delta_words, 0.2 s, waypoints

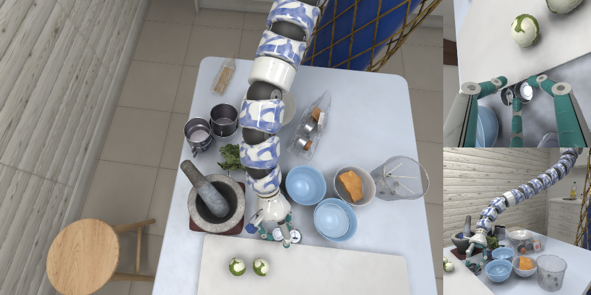R 148 730 8, 29 70 -65, -28 71 64, 42, tips 0 -28 147, 25 14 147, -26 15 147. Camera 761, -2 94 35, 100 2 0

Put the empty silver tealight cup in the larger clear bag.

R left 3 up 27 away 5 tipaway 0 close 1t500500500i500501500m502500499
